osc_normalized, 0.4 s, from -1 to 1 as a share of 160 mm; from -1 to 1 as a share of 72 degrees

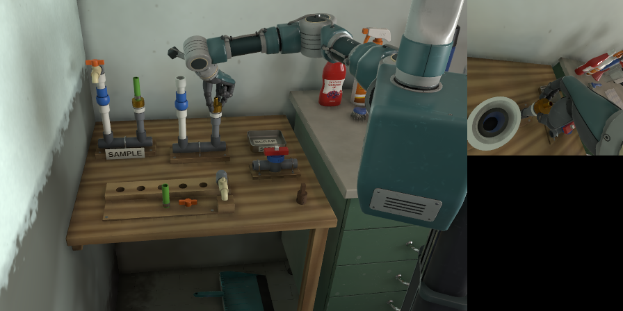R 557 -422 184, 0 0 -100, -28 -96 0, 28, tips 13 24 124, 24 65 125, 7 68 125, -10 43 56, -22 42 51. Base. Camera 131 734 793, 25 -80 -54, -95 -32 3

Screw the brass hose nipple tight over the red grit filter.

[-0.004, -0.001, 0.011, 0.000, 0.000, 0.000, 0.37, -0.057, -0.131, 0.033, 0.015, 0.062, 0.014, 0.005, 0.066, 0.024, 0.000, 0.000, 0.000, 0.000, 0.000, 0.000, -0.001, 0.000, -0.001]
